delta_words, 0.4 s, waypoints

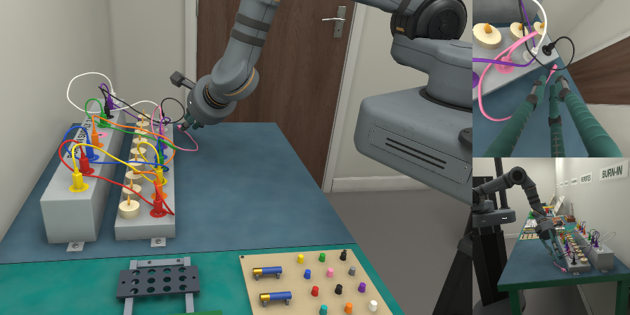R -101 368 937, -37 61 70, -28 -79 55, 22. Base. Camera 415, 3 44 90, 100 -6 0

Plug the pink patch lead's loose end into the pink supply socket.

R left 19 down 10 away 40 tipaway 11 ccw 5 tipleft 6 B500500500
